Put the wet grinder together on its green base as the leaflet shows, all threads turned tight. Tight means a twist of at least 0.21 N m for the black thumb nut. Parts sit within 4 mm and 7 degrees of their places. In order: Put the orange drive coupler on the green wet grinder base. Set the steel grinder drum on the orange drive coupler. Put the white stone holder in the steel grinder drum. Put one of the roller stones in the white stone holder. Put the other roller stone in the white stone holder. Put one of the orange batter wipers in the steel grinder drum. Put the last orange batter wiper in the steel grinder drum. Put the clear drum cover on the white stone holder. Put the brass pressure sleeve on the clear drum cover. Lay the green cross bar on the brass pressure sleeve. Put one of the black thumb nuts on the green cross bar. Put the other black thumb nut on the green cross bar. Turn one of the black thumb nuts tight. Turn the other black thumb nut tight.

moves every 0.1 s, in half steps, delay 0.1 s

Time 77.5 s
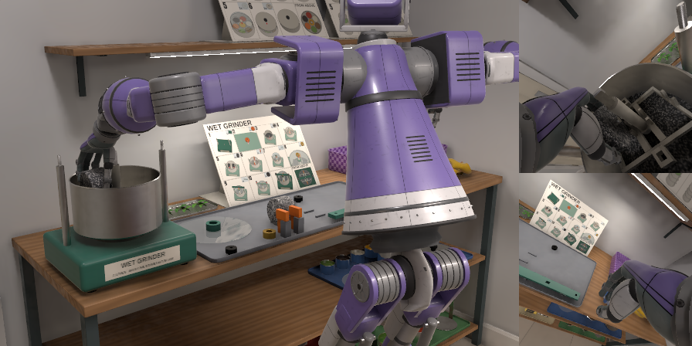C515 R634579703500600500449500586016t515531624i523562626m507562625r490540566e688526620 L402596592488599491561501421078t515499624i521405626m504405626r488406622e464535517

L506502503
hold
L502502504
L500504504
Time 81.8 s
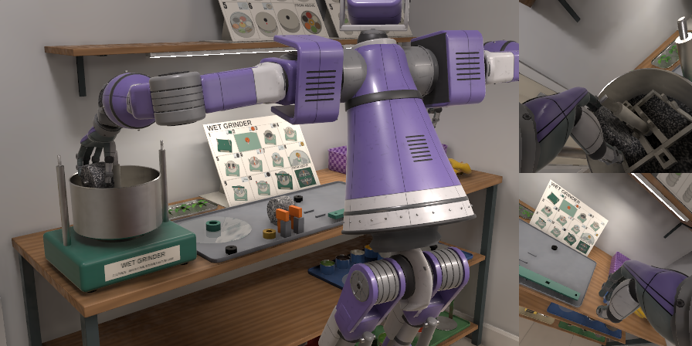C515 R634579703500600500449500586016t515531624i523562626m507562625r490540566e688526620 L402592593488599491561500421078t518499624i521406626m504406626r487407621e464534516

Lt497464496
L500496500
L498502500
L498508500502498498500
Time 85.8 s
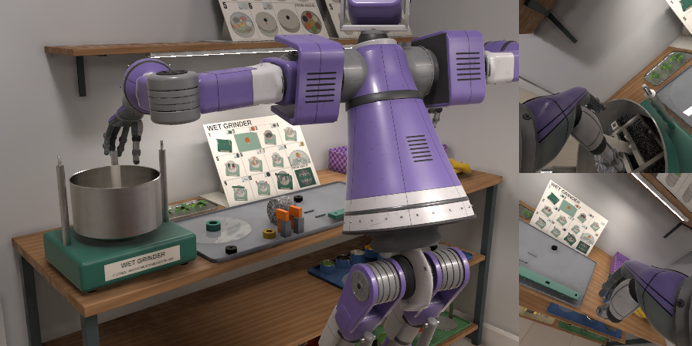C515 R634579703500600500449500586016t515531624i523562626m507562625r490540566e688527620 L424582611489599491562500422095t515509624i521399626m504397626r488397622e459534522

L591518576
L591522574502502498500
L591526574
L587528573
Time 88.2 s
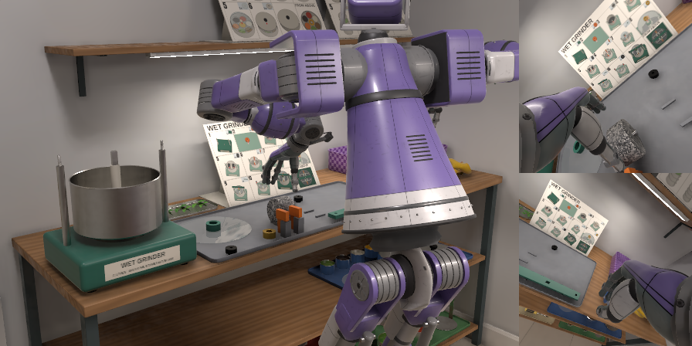C515 R634579703500600500449500586016t515531624i523562626m507562625r490540566e688526620 L518620673490599492562500422095t515509624i521399626m504397626r488397622e473550625

hold
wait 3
L498500500
hold
hold
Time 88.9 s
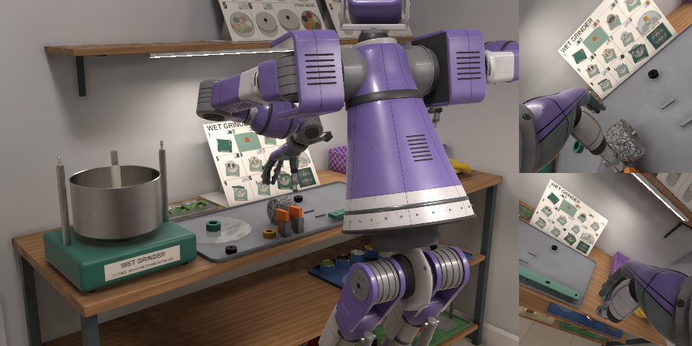C515 R634579703500600500449500586016t515531624i523562626m507562625r490540566e688526620 L518620673491599492562500422095t515509624i521399626m504397626r488397622e472550625

hold
L500512500
L500526500
L500550498
L502566496e514532500
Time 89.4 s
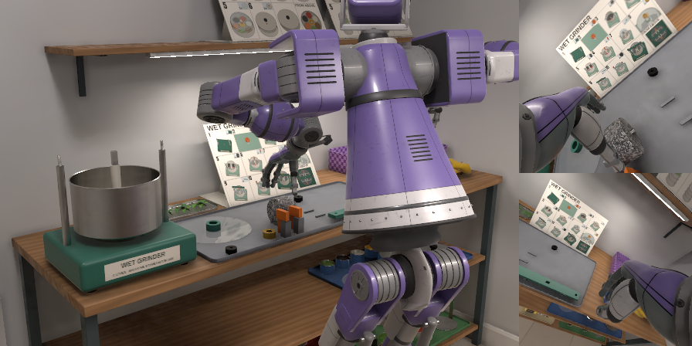C515 R634579703500600500449500586016t515531624i523562626m507562625r490540566e688526620 L518627672491599492562499422095t515509624i521399626m504397626r488397622e473553625

L502568496
L502556498
L500540500
L500530498
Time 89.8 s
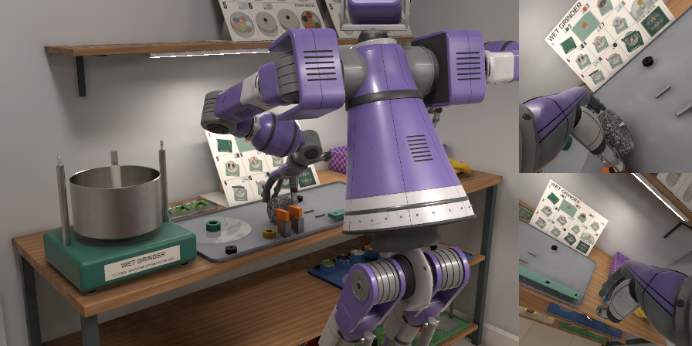C515 R634579703500600500449500586016t515531624i523562626m507562625r490540566e688526620 L518637672491599492562499422095t515509624i521399626m504397626r488397622e476559624

L500514500
L500506500
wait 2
Lt500494501i500501500m500504500r500504500
hold
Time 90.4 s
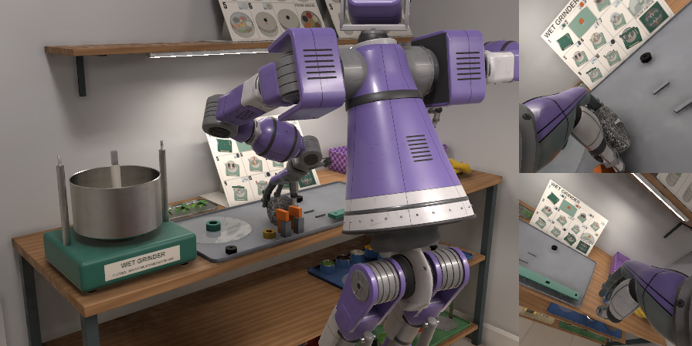C515 R634579703500600500449500586016t515531624i523562626m507562625r490540566e688526620 L518639672491599492562500422094t515508624i521400626m504398626r488397622e476561624

Lt500495500i500500499m500504499r500504500
Lt500497500i500495499m500504500r500504500
Lt500502500m500505500r500504500
Lm500505500r500504500
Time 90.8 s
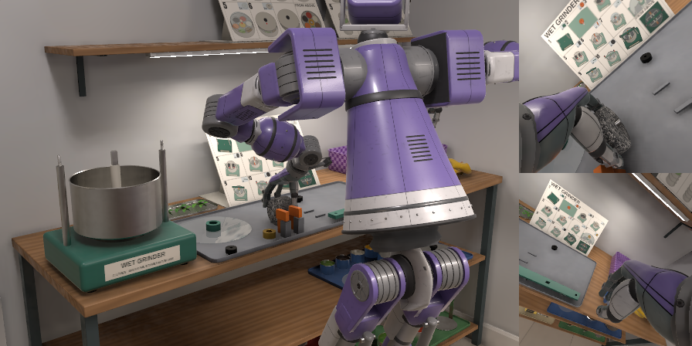C515 R634579703500600500449500586016t515531624i523562626m507562625r490540566e688526620 L518639672491599492562500422087t515503625i521400626m504404625r488403622e476561624

Lm500505500r500504500
Lt500495501i501500500m500501500r500501500
Lt501481502i500507502m500504500
Lt501468501i500515503m500508500
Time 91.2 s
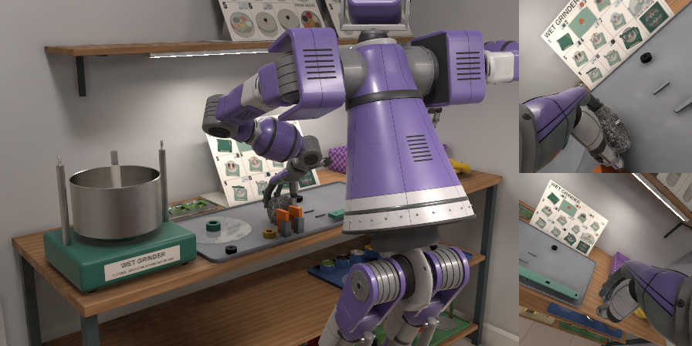C515 R634579703500600500449500586016t515531624i523562626m507562625r490540566e688526620 L518639672491599492562500422086t515504625i521400626m504405625r488406622e476560624

Lt501467500i499516503m500511500
Lt501469499m500512499r500506500
hold
hold
L500492500t501468499
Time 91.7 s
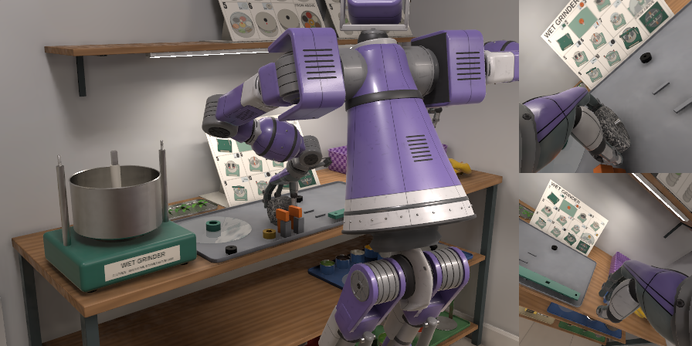C515 R634579703500600500449500586016t515531624i523562626m507562625r490540566e688526620 L518639672491599492562500421080t515500626i521404627m504406625r488407622e476560624

L500478500r500503500
L496450500e488470503
L488420501e476452503
L473398495500498502500e463442492
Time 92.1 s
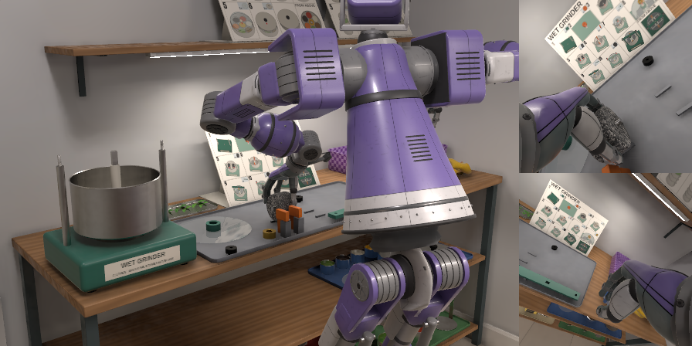C515 R634579703500600500449500586016t515531624i523562626m507562625r490540566e688526620 L517631672491599493562500422080t516500626i521404627m504406625r488407621e473555624

L454396487e449438476
L440394483e441432460
L433404478t499468499i500512502r500502500e440436451
L429404474e441438440
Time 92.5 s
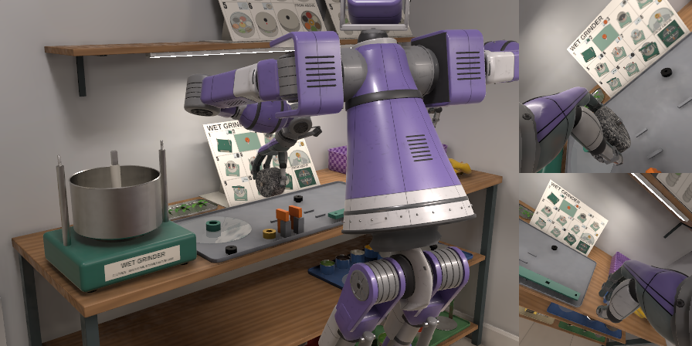C515 R634579703500600500449500586016t515531624i523562626m507562625r490540566e688526620 L504609668491599493563500422080t516500626i521404627m504406625r488407621e462543617

L428406468e442440430
L427408464e449444423
L425412462e454448415
L425416460e459454408
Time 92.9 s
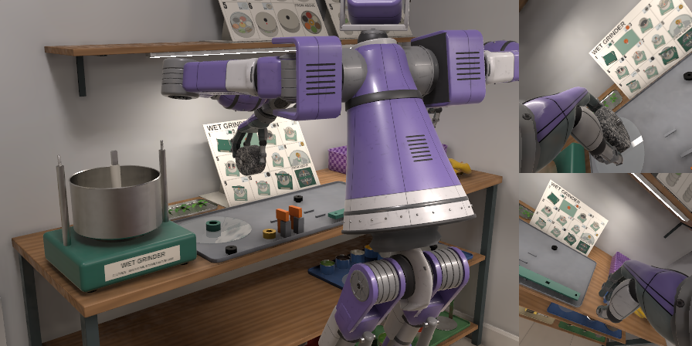C515 R634579703500600500449500586016t515531624i523562626m507562625r490540566e688526620 L491593661491599492563500422080t515500626i521404627m504406625r488406621e451532601

L423414459498498502500e462460402
L426420454e473470404
L426420452e480474400
L424424448e486480393
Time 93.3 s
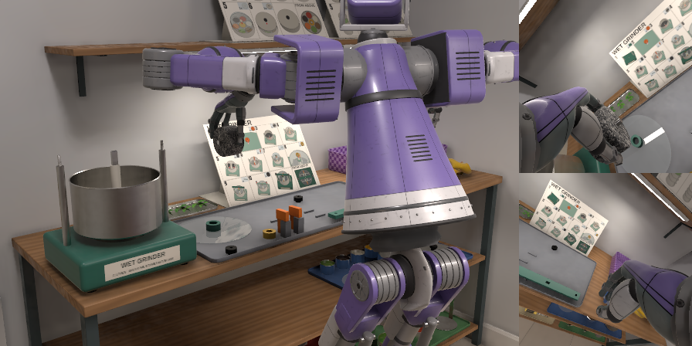C515 R634579703500600500449500586016t515531624i523562626m507562625r490540566e688526620 L476577652490599492563500422080t515500626i521404627m504406625r488406621e445526581

L421424447t498468499m500511500e494488396
L423430446e501496403
L419430443
L418436439
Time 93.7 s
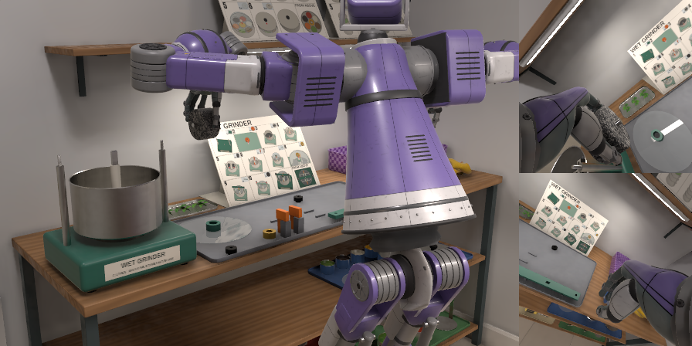C515 R634579703500600500449500586016t515531624i523562626m507562625r490540566e688526620 L459563641490599492563500422080t514500626i521404627m504406626r488406621e445525559

L418442435498498502500
L418450435
L414462431
L415482429
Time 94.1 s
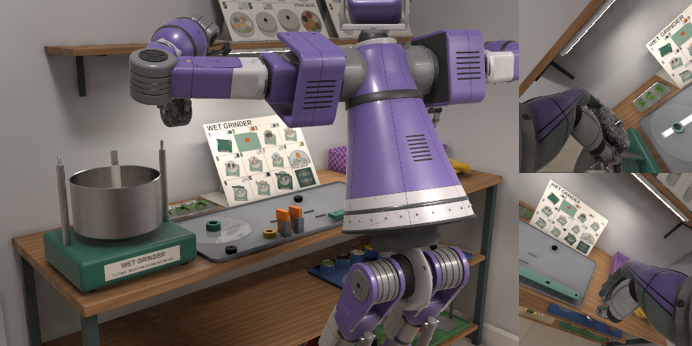C515 R634579703500600500449500586016t515531624i523562626m507562625r490540566e688526620 L440554626490599491564500423080t514500626i521404627m504406626r488406621e449528542

L417504427e528532430
L428532434t501469499i500511502r500504501e531534436
L441562444e533532438
L459584460e530522450
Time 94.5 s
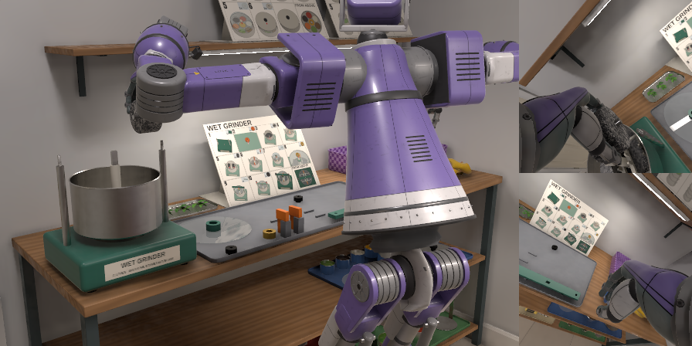C515 R634579703500600500449500586016t515531624i523562626m507562625r490540566e688526620 L427560614490599491564500423080t514500626i521404627m504406626r487406622e455535528

L473602475498498502500r500506500e524514463
L486606485e517510474
L495604493e510504485
L500582498t500468499r500503500e505502491
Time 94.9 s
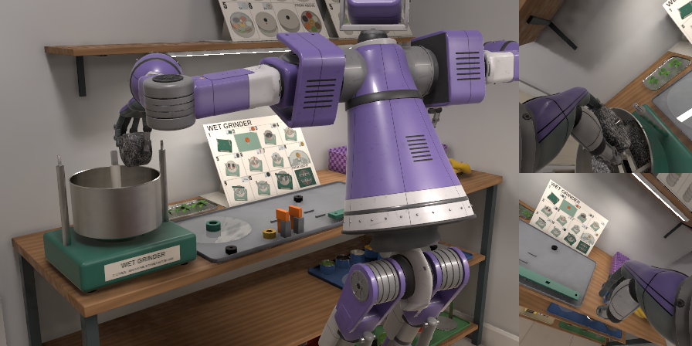C515 R634579703500600500449500586016t515531624i523562626m507562625r490540566e688526620 L423582610489599490564500423080t515500626i521404627m504406626r487407622e459537522

L502556502
L502528502
L502508502
hold
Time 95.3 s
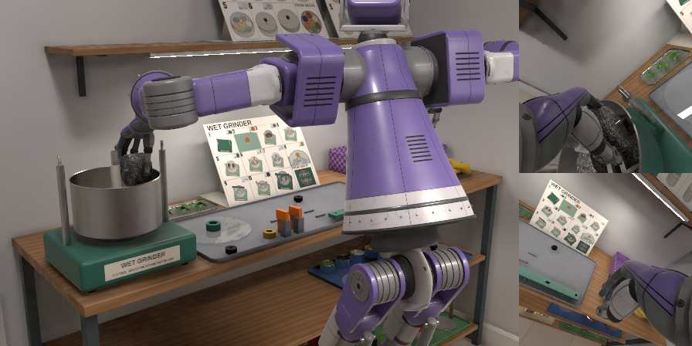C515 R634579703500600500449500586016t515531624i523562626m507562625r490540566e688526620 L423591610489599491564500423080t515500626i521404627m504406626r487407622e459537522

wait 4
L502492502t498468499r501503501
hold
hold
L502496500r500505500
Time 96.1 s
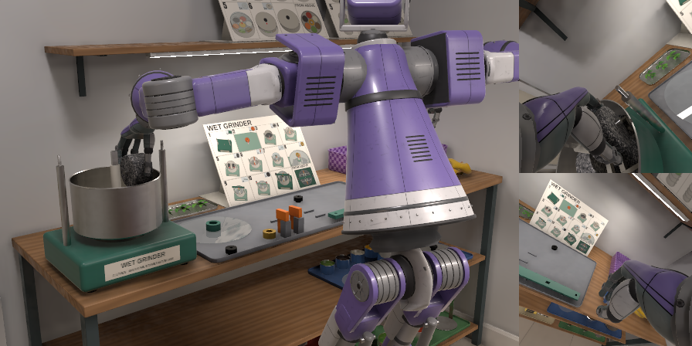C515 R634579703500600500449500586016t515531624i523562626m507562625r490540566e688526620 L423591610489599491564500423080t514500626i521404627m504406626r488406622e459537522

hold
hold
L498504498
L495514494
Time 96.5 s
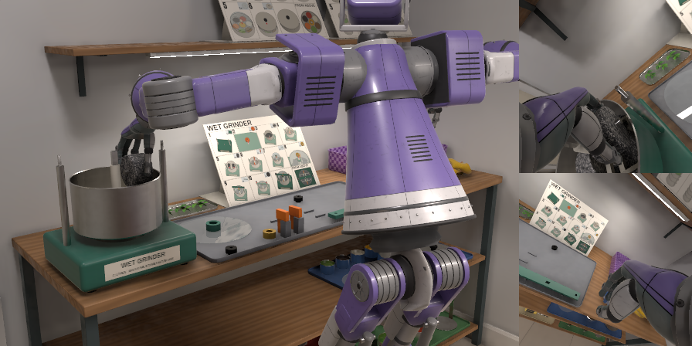C515 R634579703500600500449500586016t515531624i523562626m507562625r490540566e688526620 L423591610489599491564500423080t514500626i521404627m504406626r488407622e459537522

L497520494
L500518498
L500514500
L500510502
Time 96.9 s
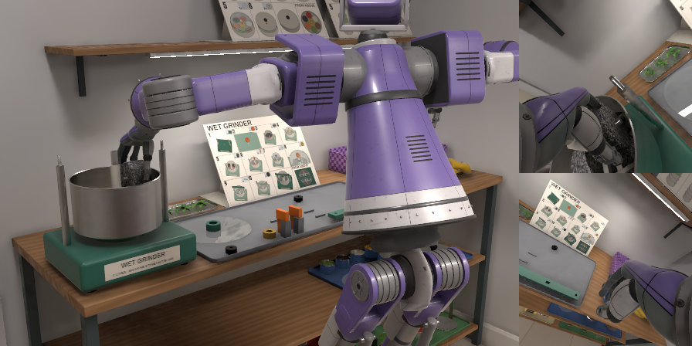C515 R634579703500600500449500586016t515531624i523562626m507562625r490540566e688526620 L422596609489599491564500423080t514500626i521404627m504406626r488407622e459537522

L500504500t500468499r500505500
hold
hold
hold
L502506500
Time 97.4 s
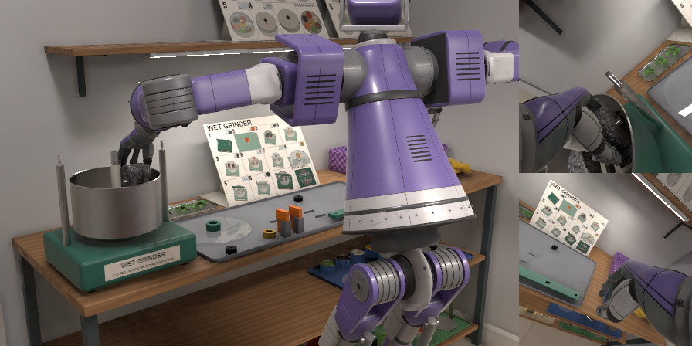C515 R634579703500600500449500586016t515531624i523562626m507562625r490540566e688526620 L422597609489599491564500423080t514500626i521404627m504406626r488407622e459537522

L502516500
L502526500
L500530502
L502534500
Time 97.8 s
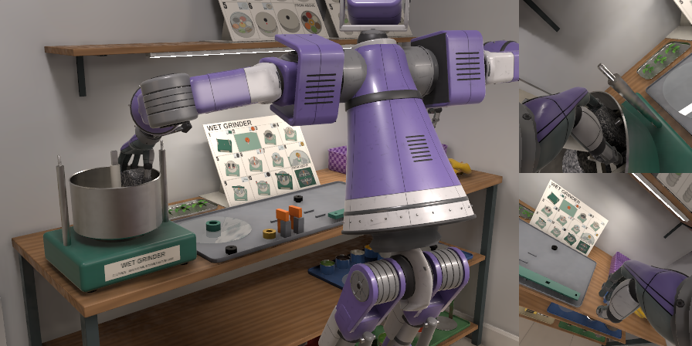C515 R634579703500600500449500586016t515531624i523562626m507562625r490540566e688526620 L422603609489599491564500423080t514500626i521404627m504406626r488407622e458536523

L502532500e493506507
L500526500e495504507
L500520500e493502507
L502512500e496500504
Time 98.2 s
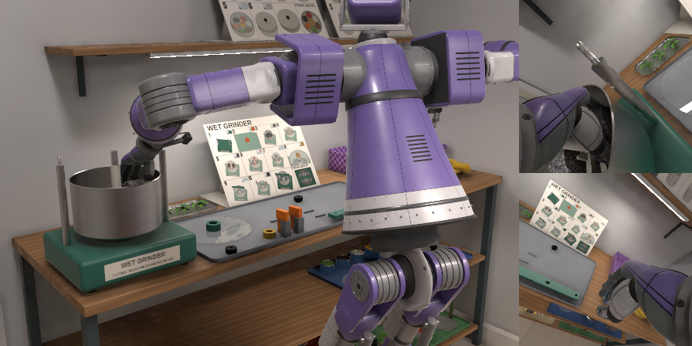C515 R634579703500600500449500586016t515531624i523562626m507562625r490540566e688526620 L422610609489599491564500423080t514500625i521404627m504406626r488407622e457537525

Le500502500
hold
hold
L502502500t501476500i500508501m500508499r500504501
Lt500492501i500502501m500503500r500501500
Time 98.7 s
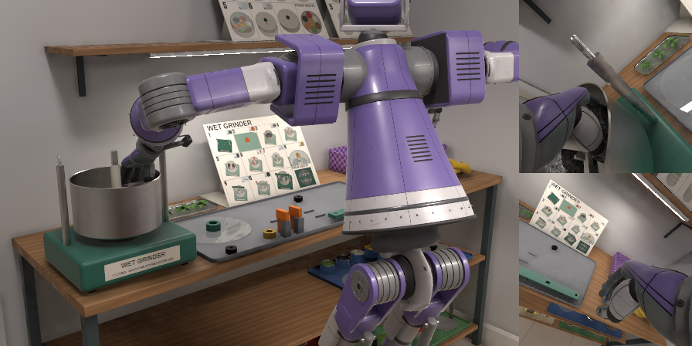C515 R634579703500600500449500586016t515531624i523562626m507562625r490540566e688526620 L422610610489599491564500423081t514501625i521403627m504406626r487407622e457537525

L502500500t500501500i501500500m500499500r500499500
L502498500498500500500i500499500m500498500r500498500
L502492500t500501500m500498500r500498500
L502484500m500498500r500498500
L500468498
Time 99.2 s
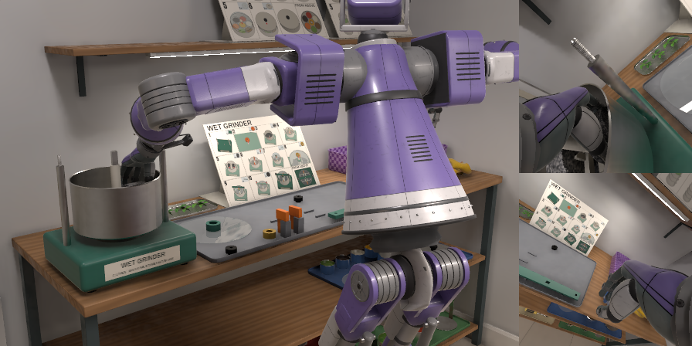C515 R634579703500600500449500586016t515531624i523562626m507562625r490540566e688526620 L422608610489599490564500423085t513503625i521402627m504404626r487404622e457537525

L500450498t501501500i500498500m500497500r500497500
L500428500t501503500i500497499m500495500r500493500
L500416500t501504499e510504485
L500414500t501504499e509506489
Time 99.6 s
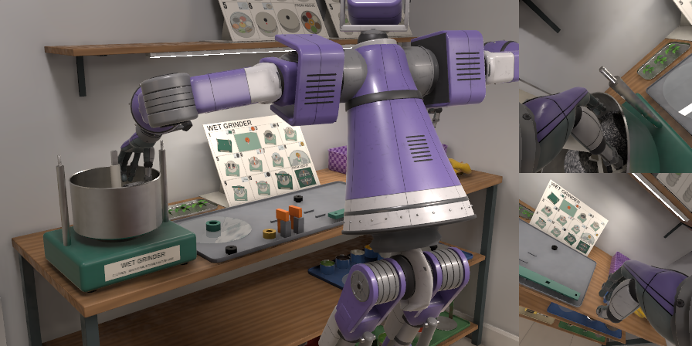C515 R634579703500600500449500586016t515531624i523562626m507562625r490540566e688526620 L422592609488599491564500424091t514507624i520402627m504399626r487398622e459537522

L500424500i500496499m500498499
L500448500
L500468500
L500484500
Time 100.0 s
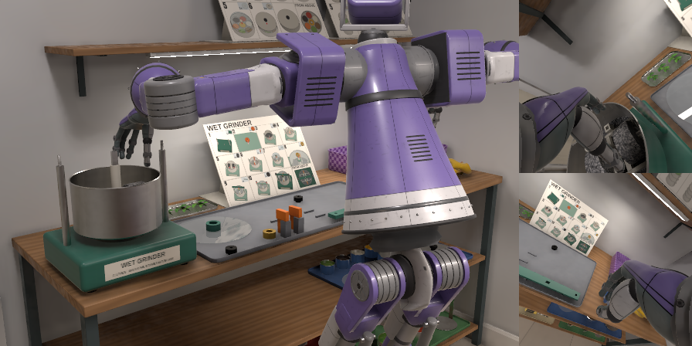C515 R634579703500600500449500586016t515531624i523562626m507562625r490540566e688526620 L423583609489599490564500423095t515508624i521398625m504397625r487397622e460537522

hold
hold
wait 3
L498502500
hold
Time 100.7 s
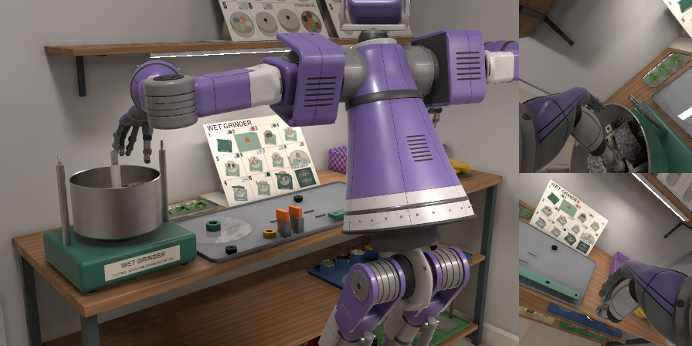C515 R634579703500600500449500586016t515531624i523562626m507562625r490540566e688526620 L422582609489599490564500423096t515508624i521398625m504397625r487397622e460537522

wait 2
Li501500500
Lt500501500i501499500r500507500
Lt500502499i502497499m501498500r501537494
Lt500503499i502496499m502497500r502557472
Lt500503499i502497499m502497500r502552448
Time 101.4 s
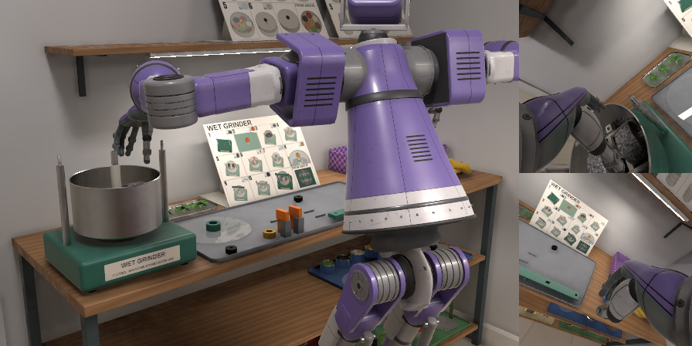C515 R634579703500600500449500586016t515531624i523562626m507562625r490540566e688526620 L422583609489599490564500423096t515509624i522397625m504396625r488420620e460537522

Lm502498500r503528454
hold
Lr500502492
Lr500499495
